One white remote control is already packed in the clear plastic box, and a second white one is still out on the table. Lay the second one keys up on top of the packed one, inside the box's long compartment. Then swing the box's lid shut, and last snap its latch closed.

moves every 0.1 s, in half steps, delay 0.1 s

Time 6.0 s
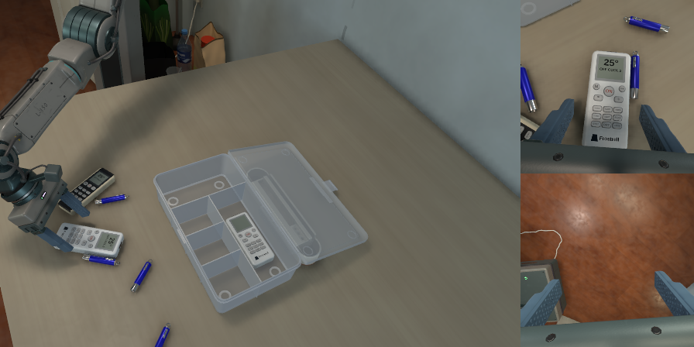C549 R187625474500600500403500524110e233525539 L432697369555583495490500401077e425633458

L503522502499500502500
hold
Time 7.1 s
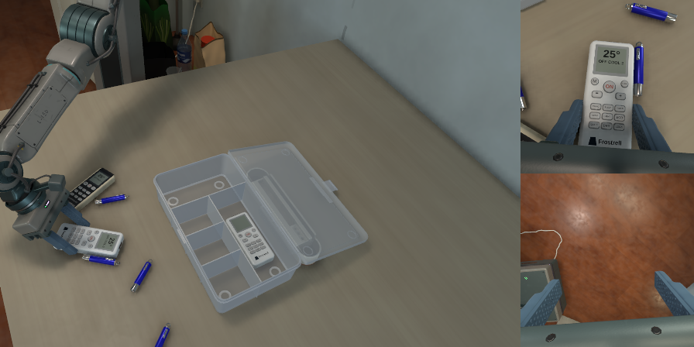C549 R187625474500600500403500524110e233525539 L432702368554584494489500401056e425631456

hold
L502488504
L505478503
L514460505500502500500
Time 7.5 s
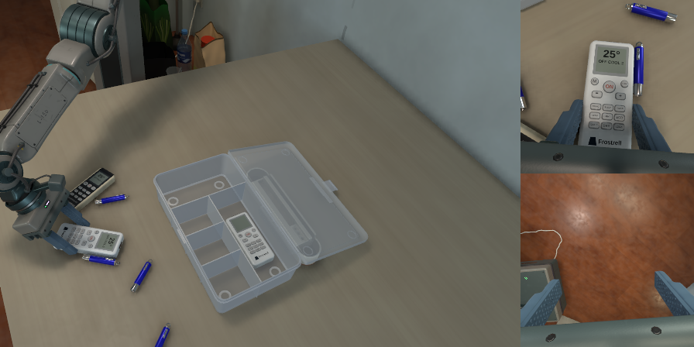C549 R187625474500600500403500524110e233525539 L432702369554584494489500401056e425631456

L528446505500506503500
L552434510500514503500
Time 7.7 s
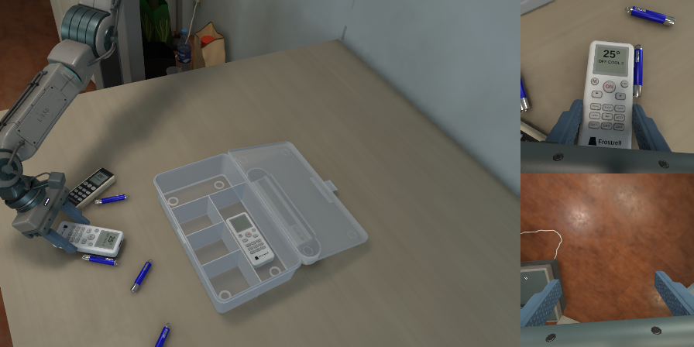C549 R187625474500600500403500524110e233525539 L433700369554584494489500401056e425632458

L577430512500520503500
L602432518502528504500
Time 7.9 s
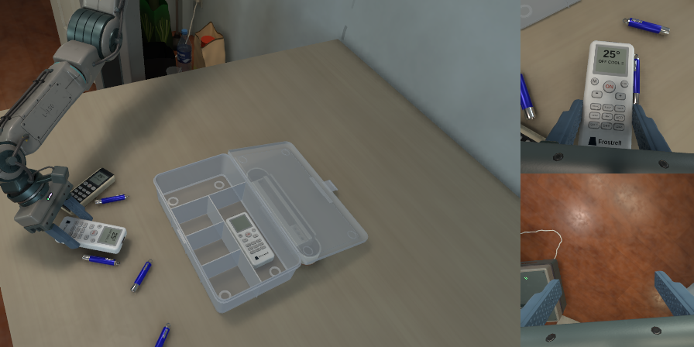C549 R187625474500600500403500524110e233525539 L436695369553584493487500401056e428636460

L620436521502532504500
L632440521502536504500
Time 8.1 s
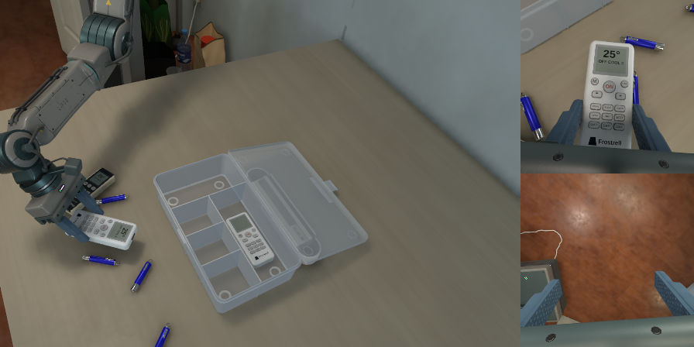C549 R187625474500600500403500524110e233525539 L442690370552585490480500402056e434640464

L636442522500538503500
L638442523500538503500
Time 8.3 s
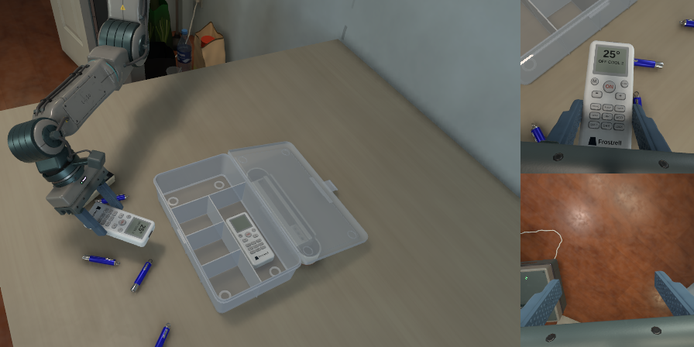C549 R187624474500600500403500524110e233525539 L450687371550586487473500404056e442644469

L638442523500538503500
L636442522499538502500
